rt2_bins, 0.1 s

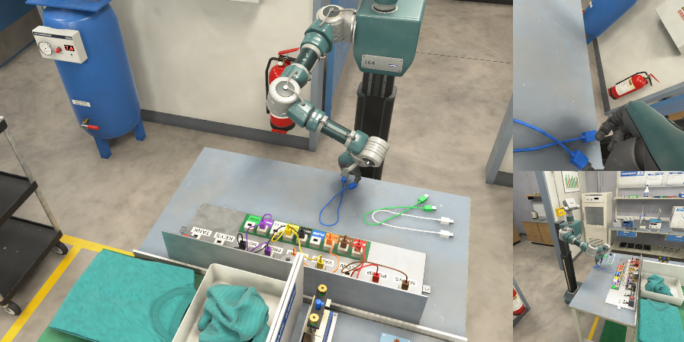R 359 -11 858, -17 12 -98, -59 -81 0, 22, tips 15 21 124, 15 72 125, 6 43 74, -10 40 66, -21 39 59. Base. Camera 1566 137 2003, -68 -28 -68, -33 94 -5

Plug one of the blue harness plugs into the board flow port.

0 128 128 127 129 128 129 198 128 128 128 128 128 128 128 128 128 128 128 128 128 128 128 128 128 128
